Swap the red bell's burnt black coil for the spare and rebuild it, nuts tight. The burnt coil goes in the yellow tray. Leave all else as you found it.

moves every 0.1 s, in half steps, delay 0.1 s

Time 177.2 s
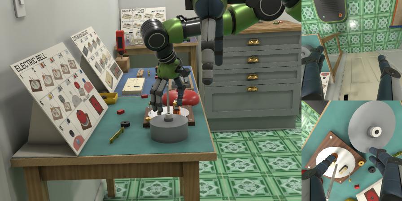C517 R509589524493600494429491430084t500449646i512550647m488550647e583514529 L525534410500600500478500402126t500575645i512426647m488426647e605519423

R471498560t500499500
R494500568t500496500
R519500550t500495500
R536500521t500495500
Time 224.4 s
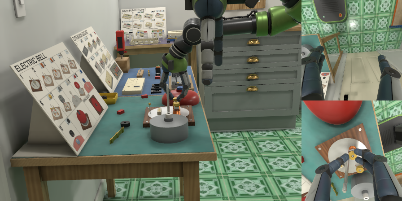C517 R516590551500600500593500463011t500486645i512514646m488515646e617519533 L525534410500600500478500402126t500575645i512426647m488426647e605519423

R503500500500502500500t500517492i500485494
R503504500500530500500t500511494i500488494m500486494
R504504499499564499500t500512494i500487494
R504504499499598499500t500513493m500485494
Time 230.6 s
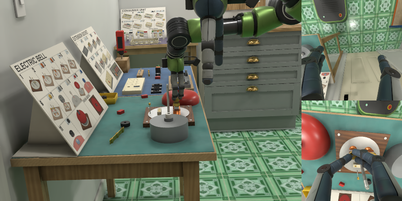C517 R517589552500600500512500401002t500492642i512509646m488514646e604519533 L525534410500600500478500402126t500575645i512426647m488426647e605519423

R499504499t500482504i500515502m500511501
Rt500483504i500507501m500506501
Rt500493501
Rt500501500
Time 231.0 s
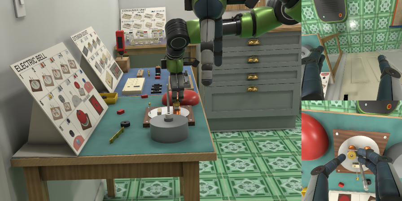C517 R516590551500600500512500401031t500475646i512523646m488523647e604519533 L525535409500600500478500402126t500575645i512426647m488426647e605519423

R503492500
R503486500t500504500
R501478499
R501476499
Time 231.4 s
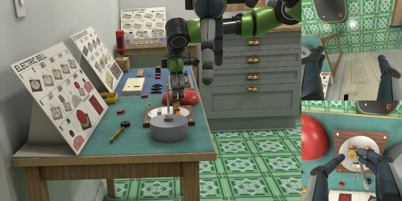C517 R517589551500600500511500401031t500475646i512523646m488523647e604519533 L525534410500600500478500402126t500575645i512426647m488426647e605519423

R501480499
hold
hold
hold
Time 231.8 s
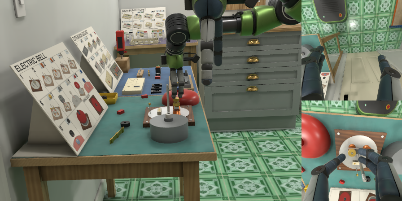C517 R517586551500600500511500401030t500476646i512523646m488523647e605519533 L525534410500600500478500402126t500575645i512426647m488426647e605519423

hold
R509500489500496500500t500493500i500506500m500506500
R517498474500492500500t500485500i500515500m500515500
R532498449500484500500t500478500i500522500m500522500
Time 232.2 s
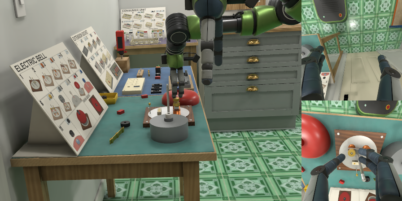C517 R517586550500600500512500401035t500473646i512525646m488525647e605519533 L525534410500600500478500402126t500575645i512426647m488426647e605519423

R543496425500476500500t500474500i500527500m500527500
R552496403500468500500t500472500i500528500m500528500
R550496389500462500500t500472499i500525500m500526500
R532496384500458500500t500479499i500520500m500520499
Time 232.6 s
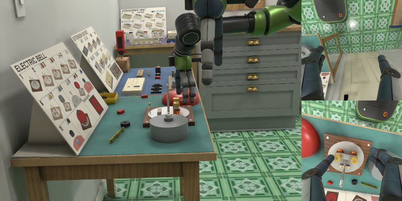C517 R524586538500600500525500403095t500443647i512555647m488556648e612519533 L525534410500600500478500402126t500575645i512426647m488426647e605519423

R503496383499456501500t500485499i500516499m500515499
R466496390497456500500t500493499i500509499m500509499
R436496398497458500500
R419496412499460499500
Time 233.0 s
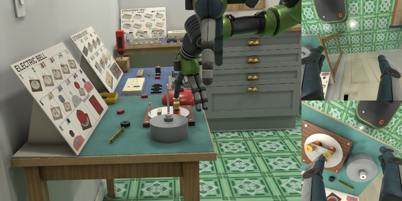C517 R524585520500600500548500412126t500424645i512574646m488575646e614519533 L525534410500600500478500402126t500575645i512426647m488426647e605519423

R417496424500464500500
R432496441499472501500
R449496457499480501500
R471496475
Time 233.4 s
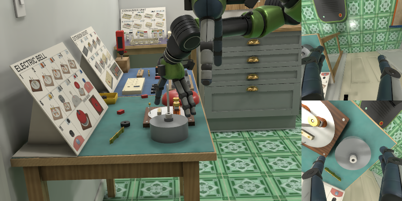C517 R512585509500600500563500422126t500424645i512574646m488575646e602518528 L525535409500600500478500402126t500575645i512426647m488426647e605519423

hold
hold
hold
hold
R499512501
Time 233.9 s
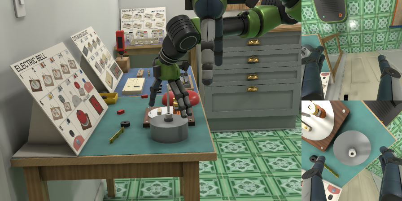C517 R508585506500600500566500425126t500424645i512574646m488575646e598518527 L525534409500600500478500402126t500575645i512426647m488426647e605519423

R499526501
R499546501
R501556501
R501554501
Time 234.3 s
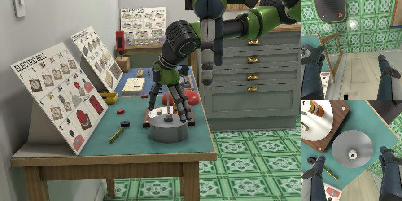C517 R508588506500600500566500425126t500424645i512574646m488575646e597518526 L525534409500600500478500402126t500575645i512426647m488426647e605519423

R503544500
R503528500
hold
hold
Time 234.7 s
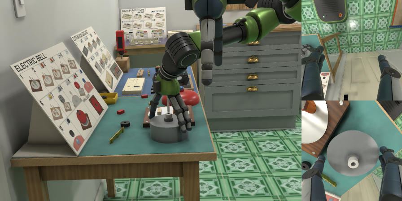C517 R508596506500600500566500425126t500424645i512574646m488575646e596517526 L525535409500600500478500402126t500575645i512426647m488426647e605519423

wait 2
Rt500510500i500492500m500490500
Rt500513500i500488500m500487500
Rt500513500i500488500
Rt500501500i500499500m500501500
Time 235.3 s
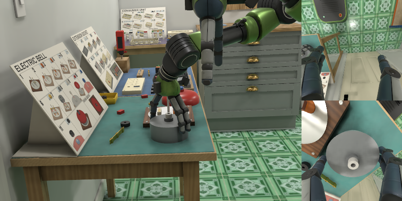C517 R508597506500600500566500425118t500432646i512568647m488567647e596517525 L525535409500600500478500402126t500575645i512426647m488426647e605519423

Rt500506503i500497502m500497502
Rt500515504i500489503m500489503
Rt500525503i500481503m500481503
hold
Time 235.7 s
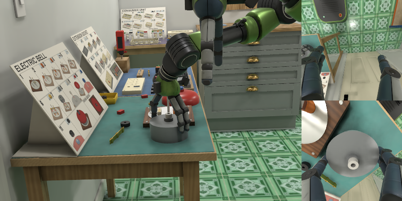C517 R508597506500600500566500425113t500435646i512565647m488565647e596517526 L525534409500600500478500402126t500575645i512426647m488426647e605519423

R501490501i500480502m500481502
R501474501
R501444501
R503410500
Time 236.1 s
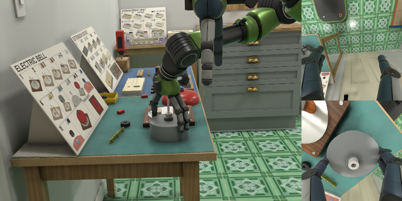C517 R508596506500600500566500425109t500439647i512565647m488565647e596517526 L525535409500600500478500402126t500575645i512426647m488426647e605519423

R503380500
R503362503
R503366521
R503384554
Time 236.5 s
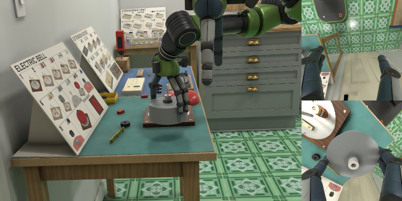C517 R508582506500600500566500425109t500438647i512564647m488564647e599518527 L525534409500600500478500402126t500575645i512426647m488426647e605519423

R506418592
R506454622
R508482639
R508498648
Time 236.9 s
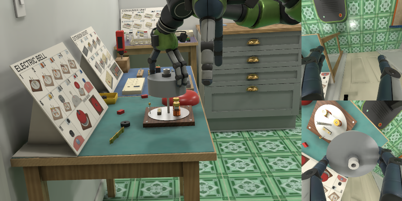C517 R508564515500600499566500425109t500438647i512564647m488564647e602518530 L525535409500600500478500402126t500575645i512426647m488426647e605519423

R507518638
R507548616
R507566581
R505570547
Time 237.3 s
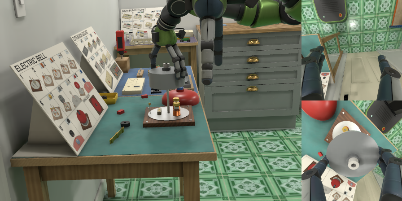C517 R509566540500600499566499425109t500438647i512564647m488564647e606519533 L525534410500600500478500402126t500575645i512426647m488426647e605519423

R503554519
R503532506
hold
hold
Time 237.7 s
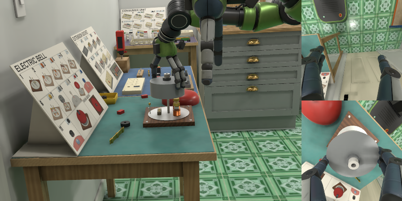C517 R509575545500600499566499425109t500438647i512564647m488564647e607519533 L525534410500600500478500402126t500575645i512426647m488426647e605519423

hold
hold
R501506499
R501512499
R501518499
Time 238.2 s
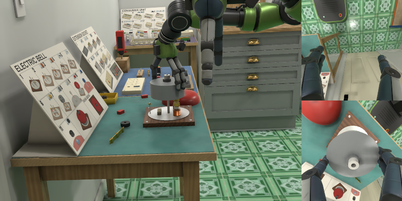C517 R509576546500600500566500425109t500438647i512564647m488564647e607519533 L525534410500600500478500402126t500575645i512426647m488426647e605519423

R501518499
hold
hold
hold
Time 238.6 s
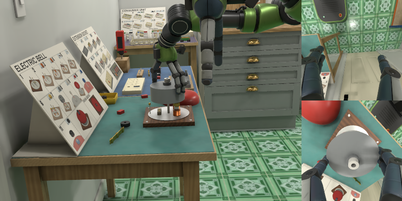C517 R509579545500600500566500425109t500438647i512564647m488564647e607519533 L525534410500600500478500402126t500575645i512426647m488426647e605519423

hold
R503504500
R503510500i500480503m500480503
R503514500
R503516500
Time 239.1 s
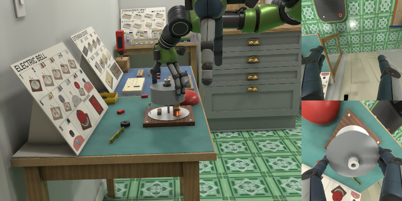C517 R509581545500600500566500425109t500438647i512564647m488564647e607519533 L525534410500600500478500402126t500575645i512426647m488426647e605519423

hold
hold
hold
hold
R501512499
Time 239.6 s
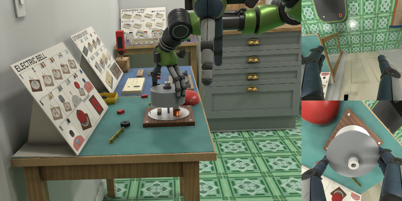C517 R509582545500600500566500425109t500438647i512564647m488564647e607519533 L525534410500600500478500402126t500575645i512426647m488426647e605519423

R501526499
R501540499
R500546500
R501544501
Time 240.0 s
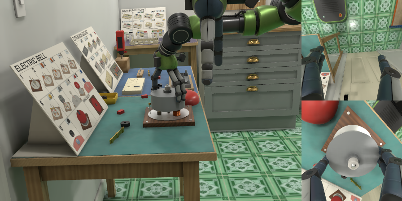C517 R509587545500600500566500425109t500438647i512564647m488564647e606519533 L525534410500600500478500402126t500575645i512426647m488426647e605519423

R501536501
R503522500501500501500
hold
hold
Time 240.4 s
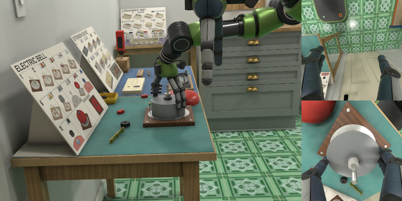C517 R509592545500600500566500425109t500438647i512565647m488565647e605519533 L525534410500600500478500402126t500575645i512426647m488426647e605519423

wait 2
Rt500510501i500490502m500490502
Rt500499500i500499500m500499500
Rt500499500i500502500m500502500
Rt500498500i500503500m500503500
Rt500497501i500504501m500504501
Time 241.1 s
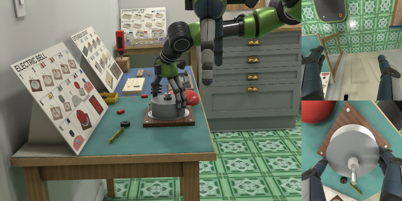C517 R509593545500600500566500425113t500436646i512566647m488566647e605519533 L525535409500600500478500402126t500575645i512426647m488426647e605519423

Rt500491501i500507500m500507500
Rt500482495i500515495m500515494
Rt500476488i500521488m500522487
Rt500480487m500518488
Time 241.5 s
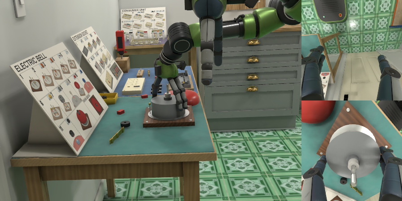C517 R509593545500600500566500425126t500427646i512574646m488574646e605519533 L525534410500600500478500402126t500575645i512426647m488426647e605519423

hold
hold
Ri500502498
R500492500
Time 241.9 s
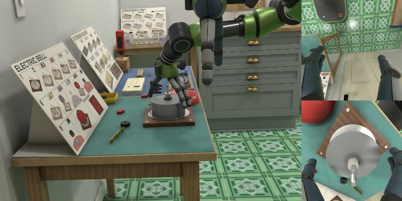C517 R509593545500600500566500425126t500407634i512591635m488592635e605519533 L525534410500600500478500402126t500575645i512426647m488426647e605519423

R500478500
R503458506
R508440517
R515442540
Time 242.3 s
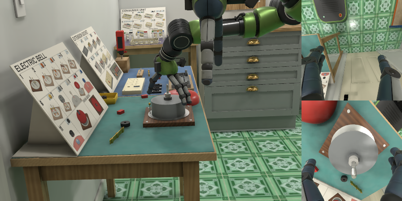C517 R509589546500600500566501425126t500407633i512591635m488592635e606519533 L525534410500600500478500402126t500575645i512426647m488426647e605519423

R525462572
R534488599
R539504616
R539512622
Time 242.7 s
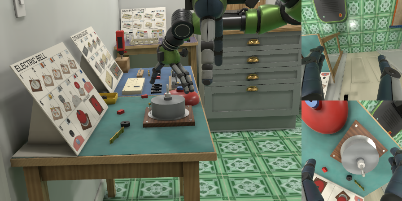C517 R512583557500600500566500425126t500407633i512591635m488592635e609519534 L525534409500600500478500402126t500575645i512426647m488426647e605519423

R542516625
R540516621
R539514616
R533512600
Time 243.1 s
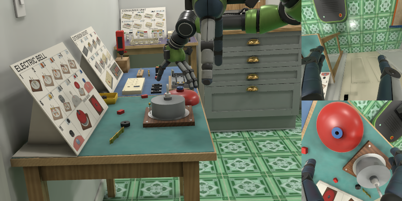C517 R518586577500600500566500425126t500407633i512591635m488592635e611519534 L525534410500600500478500402126t500575645i512426647m488426647e605519423

R526510579
R518506552
R512502527
hold
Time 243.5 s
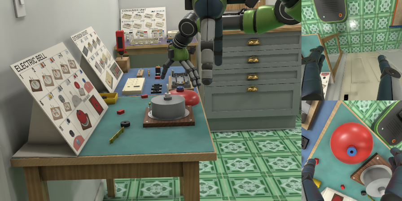C517 R522588589500600500566500425126t500407633i512591635m488592635e610519535 L525534410500600500478500402126t500575645i512426647m488426647e605519423

hold
hold
R501510499
R501524499
R501544499
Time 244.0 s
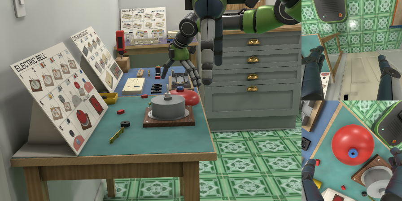C517 R523588590500600500566500425126t500407633i512591635m488592635e609519536 L525534410500600500478500402126t500575645i512426647m488426647e605519423

R501558501
R501564501
R503564500
R501554499500500500500
